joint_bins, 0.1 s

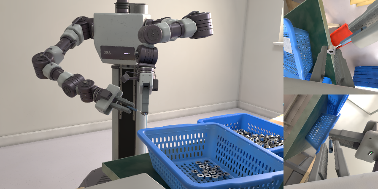R joints 64 13 -92 79 3 1 -69, 602 215 124, 35 93 -14, -63 35 70, 16. L joints 100 41 -105 100 -71 -21 72, 621 267 112, 46 11 -88, -85 -22 -48, 19. Torso joints 630. Camera 1730 529 459, -94 -23 -23, -25 97 2

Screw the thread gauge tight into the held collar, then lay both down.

134 127 116 127 138 127 91 38 128 128 128 128 128 128 128 0 128
